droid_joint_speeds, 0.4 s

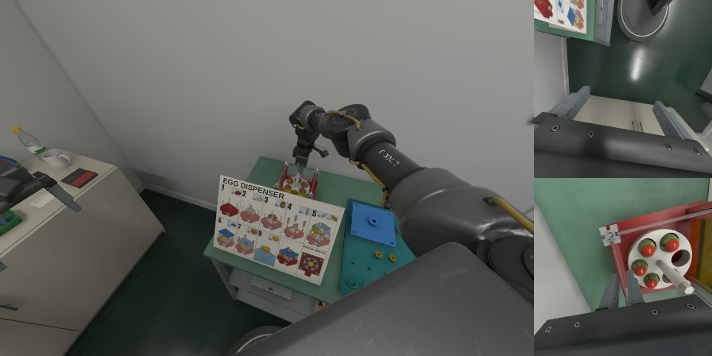R joints 83 22 -122 31 -65 25 58, 657 -416 128, 0 0 -100, -74 67 0, 14. L joints 139 39 -123 124 -70 31 -145, 430 280 439, 0 0 -100, -71 71 0, 110. Torso joints 897. Base. Camera 125 -30 753, 63 -26 -73, -38 -93 0

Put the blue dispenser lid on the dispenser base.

[0.32, 0.52, 0.24, 0.95, -0.19, -0.40, 0.16, 0.87, 0.00, -0.01, 0.00, 0.01, 0.00, 0.00, 0.02, 0.00, 0.002, 0.000, 0.000, 0.000]
